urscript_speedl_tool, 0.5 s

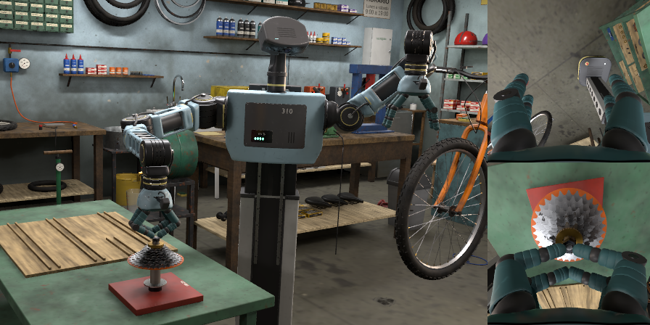R -208 451 1385, 0 100 0, -89 0 -45, 7, tips 19 -11 108, 19 12 108, -19 6 108, -19 -6 108. L 471 151 1581, 0 100 0, -100 0 3, 112, tips 19 66 131, 19 -66 131, -19 -66 131, -19 66 131. Base. Camera 595, 1 17 98, 100 -4 0

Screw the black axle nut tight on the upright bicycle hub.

speedl(in_tool([0.017, -0.029, 0.000, 0.00, 0.00, 1.95]), a=5) # right
rq_move(255) # right
set_thumb([0.000, 0.004, -0.004]) # right
set_index([0.000, -0.004, -0.004]) # right
set_middle([0.000, -0.004, -0.004]) # right
set_ring([0.000, 0.006, -0.006]) # right
speedl(in_tool([0.000, 0.000, 0.000, 0.00, 0.00, 0.00]), a=5) # left
rq_move(0) # left
set_thumb([0.000, 0.000, 0.000]) # left
set_index([0.000, 0.000, 0.000]) # left
set_middle([0.000, 0.000, 0.000]) # left
set_ring([0.000, 0.000, 0.000]) # left
set_base([0.000, 0.000, 0.000])
